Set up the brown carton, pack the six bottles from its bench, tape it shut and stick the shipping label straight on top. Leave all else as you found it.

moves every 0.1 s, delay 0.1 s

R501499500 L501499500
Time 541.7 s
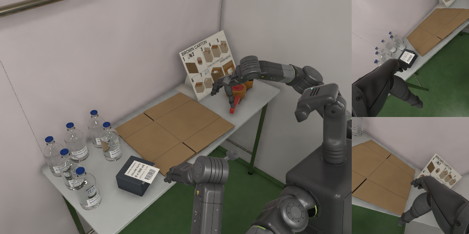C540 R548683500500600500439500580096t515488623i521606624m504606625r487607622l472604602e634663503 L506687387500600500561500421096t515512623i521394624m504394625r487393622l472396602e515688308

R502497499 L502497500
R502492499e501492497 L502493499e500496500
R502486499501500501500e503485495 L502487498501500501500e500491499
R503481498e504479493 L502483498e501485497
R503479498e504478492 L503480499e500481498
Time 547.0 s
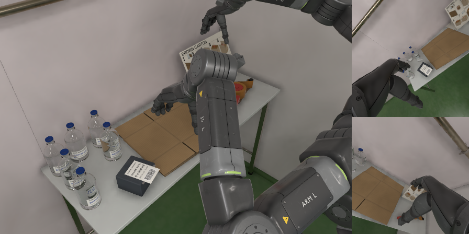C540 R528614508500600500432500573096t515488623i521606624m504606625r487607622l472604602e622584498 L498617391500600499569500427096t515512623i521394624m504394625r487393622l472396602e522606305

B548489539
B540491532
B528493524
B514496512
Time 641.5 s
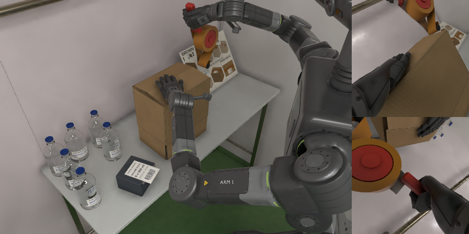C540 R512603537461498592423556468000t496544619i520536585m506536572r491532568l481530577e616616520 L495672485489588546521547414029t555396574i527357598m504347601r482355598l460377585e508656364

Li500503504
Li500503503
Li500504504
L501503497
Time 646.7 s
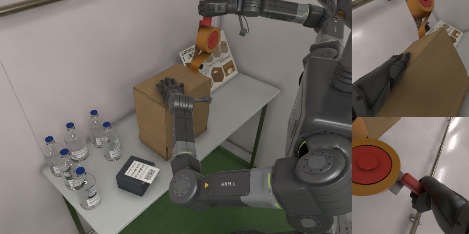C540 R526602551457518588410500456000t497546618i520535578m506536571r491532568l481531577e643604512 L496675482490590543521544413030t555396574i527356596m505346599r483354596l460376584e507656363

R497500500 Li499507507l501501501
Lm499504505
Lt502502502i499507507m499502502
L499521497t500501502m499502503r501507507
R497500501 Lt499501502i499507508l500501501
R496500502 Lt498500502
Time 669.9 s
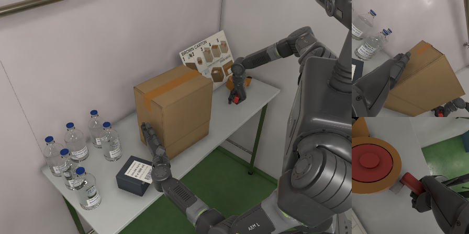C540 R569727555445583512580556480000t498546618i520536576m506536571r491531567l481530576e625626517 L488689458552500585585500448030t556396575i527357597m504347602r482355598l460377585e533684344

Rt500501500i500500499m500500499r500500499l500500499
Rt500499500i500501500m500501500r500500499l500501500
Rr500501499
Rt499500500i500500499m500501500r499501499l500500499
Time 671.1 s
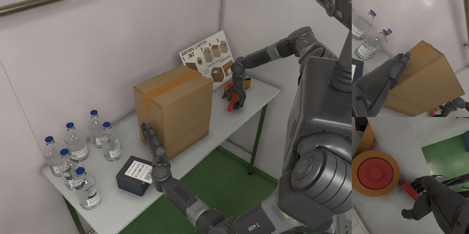C540 R569726555445583513580556480059t514509624i521587625m504581625r488583621l471588608e625626517 L488689457552500585585500448030t556396575i527357597m504347602r482355598l460377585e533684344

Ri500505500r500502500l501497501
Rr500500499
Rr500499500
Rm500499500
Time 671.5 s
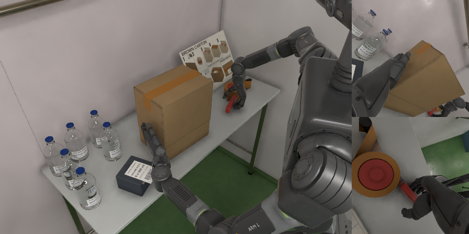C540 R569726555445583513580556480059t515510624i521586625m504584626r488584621l472585609e625626517 L489689457552500585585500448030t556396575i527357597m504347602r482355598l460377585e533684344

R501497498
R500487499i501506500
R499472499
R499456500i500496500
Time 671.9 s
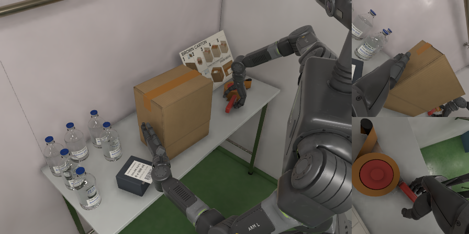C540 R569721555445583512580556480062t515510624i521592626m504584626r488583622l473585609e627623517 L489689458552500585585500448030t556396575i527357597m504347602r482355598l460377585e533684344

R499451499i500493500
R499458499i500493500
R500472498i500496500
R500487499
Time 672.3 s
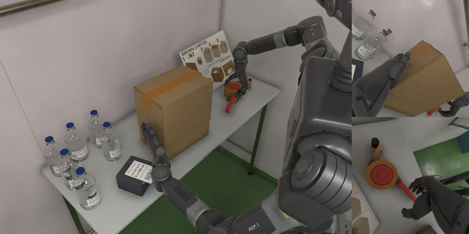C540 R569705555445583513580556480058t515510624i521584625m504583626r488583622l473585609e632614517 L489689457552500585585500448030t556396575i527357597m504347602r482355598l460377585e533684344

hold
hold
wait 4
Rt502501501i500502500
Rt525515500i501515498m500508501r500503500
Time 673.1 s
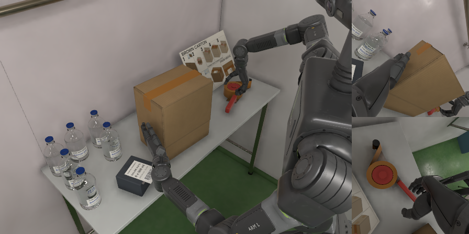C540 R569704555445583512580556480058t515511624i521584626m504583626r488583622l473585609e632614517 L489689458552500585585500448030t556396575i527357597m504347602r482355598l460377585e533684344

Rt549538489i502535491m500524502r499515500l498506498
Rt550559471i504545481m500553489r497535494l494516494
Rt524568457i504538477m500556478r495551480l490529484
Rt490558460i503524482m500540476l491527481
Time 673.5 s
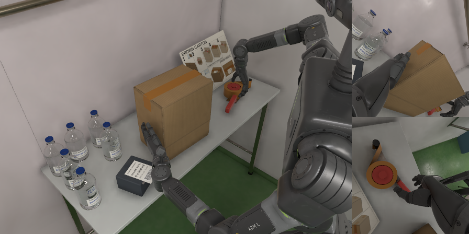C540 R569704555445583512580556480049t574570597i525631608m504636617r485621615l466603602e632614517 L488689458552500585585500448030t556396575i527357597m504347602r482355598l460377585e533684344

Rt482534476i502512489r498522484
Rt490513491r499509491l498507493
Rt495504498l499504496
R499499499t497501501r500502498l499503497 L499499498
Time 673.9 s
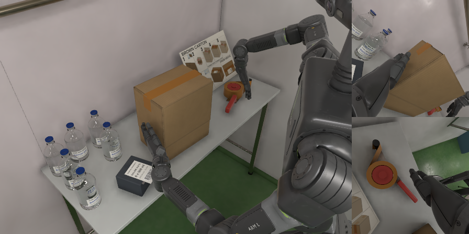C540 R569704555445583512580556480030t558603574i527643597m504653603r482644598l461621587e632614517 L488689458552500585585500448030t556396575i527357597m504347602r482355598l460377585e533684344

R496499499t497501500 L498499497500499500500 B500500498
R493499498500499500500t499500500 L496499496 B499500496
R490498498500498500500 L495499494500498500500 B498500493
R486498497500498500500 L493499492500498500500 B498499491
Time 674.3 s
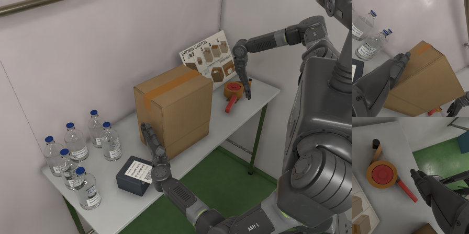C540 R568704555445583512581556480029t555604574i527643597m504653603r482645597l460622585e632616516 L488689457552500586586500448030t556396575i527357597m504347602r482355598l460377585e533684343

R483498497501498500500 L493499490500498500500 B498499489
R480499497501497500500 L490499489500497500500 B497499487
R477499497500496500500 L489500487500496500500 B496499484
R474499496500496500500 L488499485500496500500 B496499482
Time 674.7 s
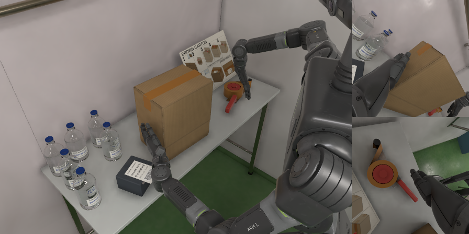C540 R568704555446583512581556481029t556604574i527643597m504653603r482645597l460622585e634621516 L488690457551500586586500449030t556396575i527357597m504347602r482355598l460377585e533684343

R472499496500496501500 L487499484500496500500 B496499481
R470499495500496500500 L485499483500496500500 B495499480
R467498495500496500500 L484500482500496500500e497499489 B495499478
R466498495501495500500 L484499481500495500500e497499488 B495499477
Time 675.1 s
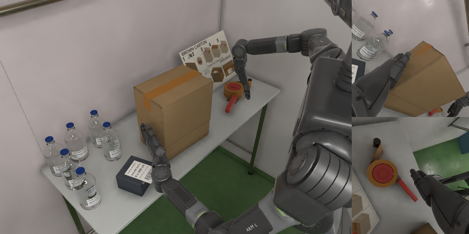C540 R567704555445583511581556481029t556604574i527643597m504653603r482645597l460622585e635627514 L488690457551501586586500449030t556396575i527357597m504347602r482355598l460377585e532684342

R465499495501495500500 L483498481501495500500e499500488 B495498476
R465499495500495500500 L483499481501495500500e500501489 B494498476
R464499495500495501500 L483499481500495500500e500501489 B494499476
R465498494501495501500 L483499480500495500500e501500488 B494499476
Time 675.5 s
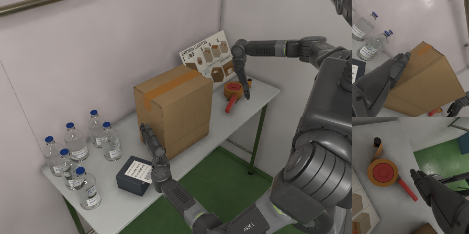C540 R567704555445583511581556481029t556604574i527643597m504653603r482645597l460622585e635633511 L488690456551501586586500449030t556396575i527357597m504347602r482355598l460377585e530684340

R465498493501495500500 L483499479500495500500 B495499476
R466498494500495500500 L484499480500495500500 B495498476
R466499495500495500500 L484499482500495500500 B495498477
R468500496500496500500 L485499483501496500500 B495499478
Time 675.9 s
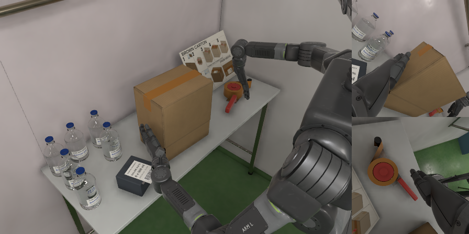C540 R566704555445583511581556482029t556604574i527643597m504653603r482645597l460622585e633636508 L487689456551501586586500449030t556396575i527357597m504347602r482355598l460377585e530684340

R470499496501496500500e472501500 L486499483501496500500 B495499479
R472498495501496500500 L487499483500496500500 B495499481
R475497495500497500500 L488498485500496500500 B496499483
R478499495500497500500 L490499487500497500500 B496499484
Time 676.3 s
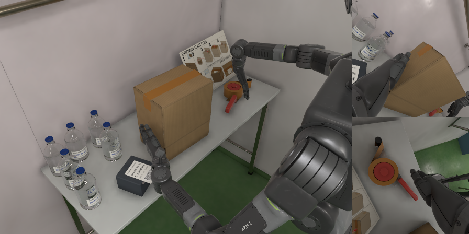C540 R566704555445583511581556482029t556604574i527643597m504653603r482645597l460622585e631637506 L487689455551501586586500449030t556396575i527357597m504347602r482355598l460377585e529684339

R480498497500497500500 L490499489500497500500 B497499486
R484499497 L492499490 B497499488
R487498497501498500500 L494499492501498500500 B498500491
R491499497 L496499494 B499500494
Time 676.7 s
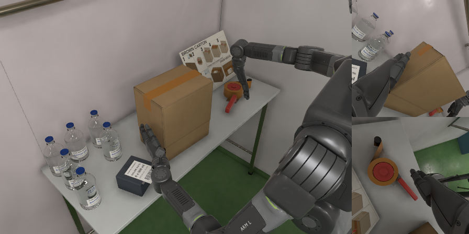C540 R566704555445583511581556482029t556604574i527643597m504653603r482645597l460622585e630638504 L487689456551501586586500449030t556396575i527357597m504347602r482355598l460377585e529684339

R494498498 L498499495500499499500 B499500496
R497499499 L498499497
L500499498500500500500
hold
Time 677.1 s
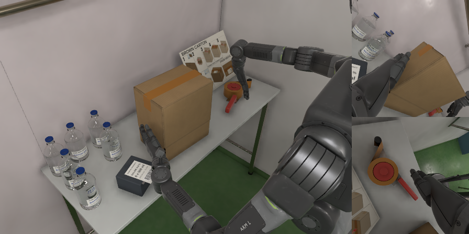C540 R566704555445583512581556482029t556604574i527643597m504653603r482645597l460622585e629638503 L487689455551500586586500449030t556396575i527357597m504347602r482355598l460377585e529684339

hold
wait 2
Le509504507
Le516507512
L501499499e518508514
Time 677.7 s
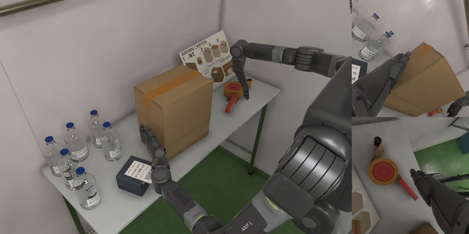C540 R566704555445583512581556482029t556604574i527643597m504653603r482645597l460622585e630638503 L487689455551500586586500449030t556396575i527357597m504346602r482355598l460377585e533686341

Le515506512
hold
hold
hold
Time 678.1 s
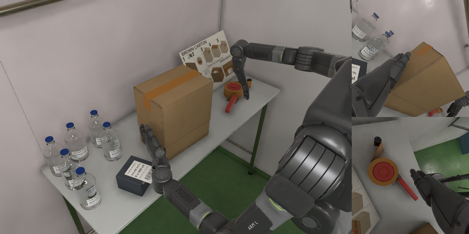C540 R566704555445583512581556482029t556604574i527643597m504653603r482645597l460622585e630638503 L487689455551500586586500449030t556396575i527357597m504347602r482355598l460377585e536687344

hold
Re498509496
Re496517493
Re495518492
Re495516493
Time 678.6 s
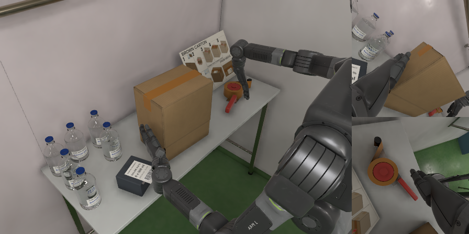C540 R566704555445583512581556482029t556604574i527643597m504653603r482645597l460622585e629641502 L487689455551500586586500449030t556396575i527357597m504347602r482355598l460377585e536687344

R499498499e494516491
Re492516491
Re491515491
Re491515490
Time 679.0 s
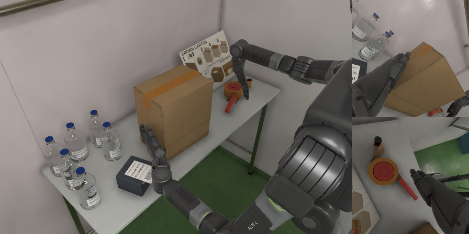C540 R566704555445583512581556482029t556604574i527643597m504653603r482645597l460622585e625649497 L487689455551500586586500449030t556396575i527357597m504346602r482355598l460377585e536688344

Re489514490
Re488513489
Re487512489
Re486511489
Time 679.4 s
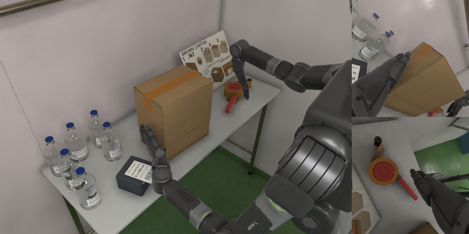C540 R566704555445583512581556482029t556604574i527643597m504653603r482645597l460622585e621655493 L487689455551500586586500449030t556396575i527357597m504346602r482355598l460377585e536687344

Re489508491
hold
R501499499
hold
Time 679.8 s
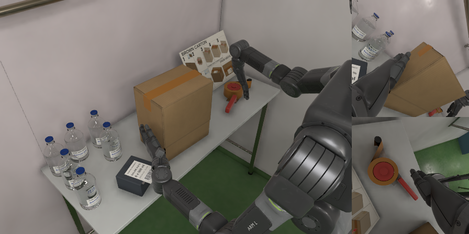C540 R566704555445583512581556482029t556604574i527643597m504653603r482645597l460622585e618657491 L487689455551500586586500449030t556396575i527357597m504346602r482355598l460377585e536687344

hold
R503494500501497504500 L500492499
R507489501502492508500 L500483499
R513483502505486514500 L501469499
R517478502507480519500 L501460500
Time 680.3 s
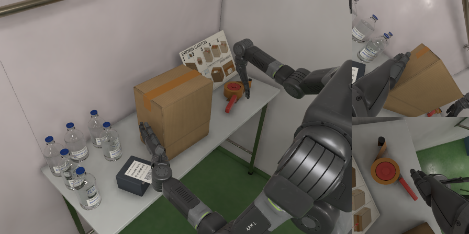C540 R568701555436576508576565492029t556604574i527643597m504653603r482645597l460622585e625660490 L487683455551500586586500449030t556396575i527357597m504347602r482355598l460377585e534687341

R522475502510477523500 L501453500
R523476500512476524500 L501453500
R524479497514476524500 L500456500501501500500
R523482495517476523500 L500460500
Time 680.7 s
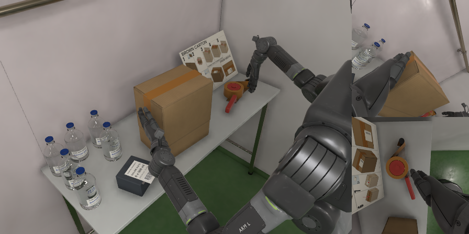C540 R576690555414551493547584526029t556604574i527643597m504653602r482645597l460622585e645666486 L488665456551500586586500449030t556396575i527357597m504346602r482355598l460377585e524682337

R521486492519478523500 L501465500
R518489488521479523500 L500470499
R513495483523481522500 L500478500
R509499480525483522500 L500484500
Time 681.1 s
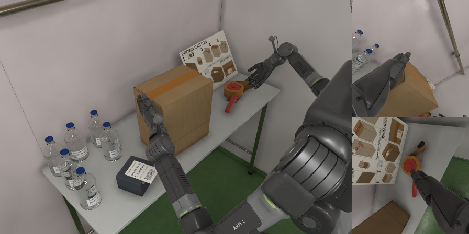C540 R584685550406526476507580560029t556604574i527643597m504653602r482645597l460622585e657673475 L488652456551500586586500449030t556396575i527357597m504346602r482355598l460377585e520679337

R503505477526485521500 L500491500500501500500
R497508474527487521500 L500497500
R488513470528489520500 L500506500
R480516467529491520500 L500514500
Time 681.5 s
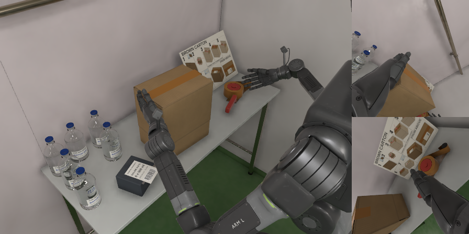C540 R583688539407509464473547584029t556604574i527643597m504653602r482645597l460622585e656682460 L488651457552500585585500448030t556396575i527357597m504346602r482355598l460377585e519679338

R470516464528494519500 L500521500
R462515461526496517500 L500527501
R454509460520497513500e476511471 L500534501
R449502460514498508500e494505479 L501539501
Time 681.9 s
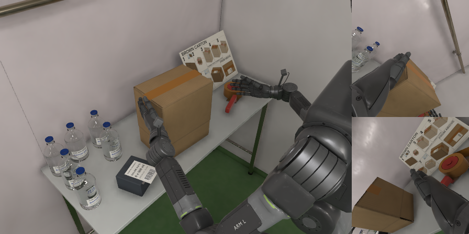C540 R568693524408501460460507591029t556604574i527643597m504653602r482645597l460622585e643690446 L488662457552500585585500448030t556396575i527357597m504346602r482355598l460377585e523681338

R447496459507499504500e509502486 L501542500
R447492458e512501491 L501543501
R450491460e510500497 L501541501
R454492463e501500498 L501538501
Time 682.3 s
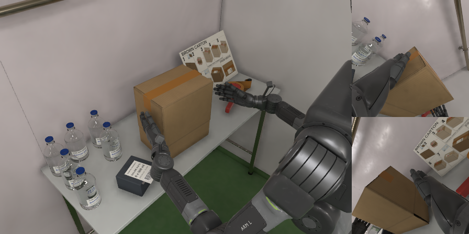C540 R546691507409500459459500591029t556604574i527643597m504653602r482645597l460622585e646690442 L489680458552500585585500448030t556396575i527357597m504346602r482355598l460377585e532686342

R465494472e495501497 L500530500
R476495481e496500500 L500520500
R488497491e500500502 L500509500
Re501500502
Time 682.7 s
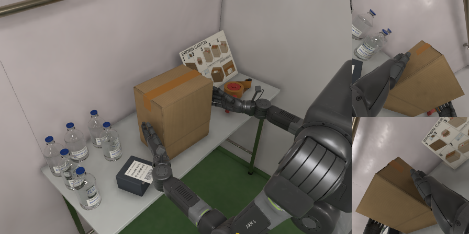C540 R535689498409500459459500591029t556604574i527643597m504653602r482645597l460622585e645690442 L489689458552500585585500448030t556396575i527357597m504346602r482355598l460377585e536687346

hold
hold
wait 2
L500500500
R501500500
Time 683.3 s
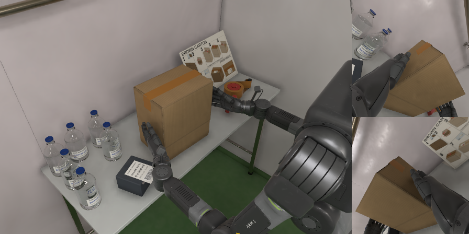C540 R535689498409500459459500591029t556604574i527643597m504653602r482645597l460622585e645690442 L489690458552500585585500448030t556396575i527357597m504346602r482355598l460377585e535687346

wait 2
R500499500
hold
R498499498 L502499502
R494499494 L506499504
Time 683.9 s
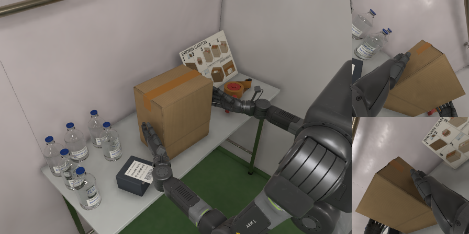C540 R535690499409500459459500591029t556604574i527643597m504653602r482645597l460622585e645690442 L489690458552500585585500448030t556396575i527357597m504346602r482355598l460377585e535687346

R489499489e498500498 L511499508500501500500e498499498
R486499485e498500499 L515500510e497499498
R487498484e499500498 L515498510
R489497485499500500500 L516498508499500499500
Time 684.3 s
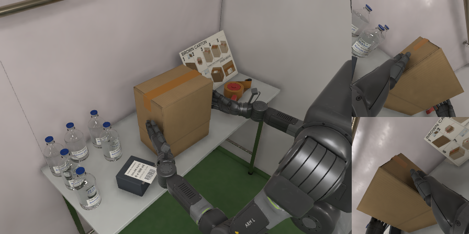C540 R530689493409500459459500591030t556604574i527643597m504654601r482645597l460622585e644690442 L494690462552500585585500448030t556396575i527357596m504345601r482355597l460377585e535687346

R493493488497500497500m501500500e505498506 L514492507497500497500e499500496
R495484490494498495500e509496514 L513484507494501495500r501502502
R496477493492496494500e504497513 L512477506493502493500i501501502m500504505r501503504
R495475495491496492500m501495506e493499505 L512474506492504492500r501504505e473487491
